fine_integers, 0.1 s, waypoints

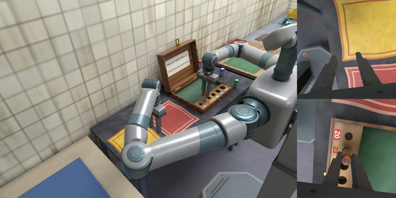R 463 -106 91, 0 0 -100, 100 0 0, 22. L 430 379 162, 0 -1 -100, 100 0 0, 46. Base. Camera -148 863 933, 62 -49 -61, -67 -74 -8
46273,-10596,9086,-22245,-22154,-19,2215,43006,37895,16159,22215,22189,-120,4594,0,0,0

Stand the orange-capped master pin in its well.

46208,-10599,7771,-22241,-22152,-19,0,43010,37852,16171,22220,22192,-109,4683,-17,35,0
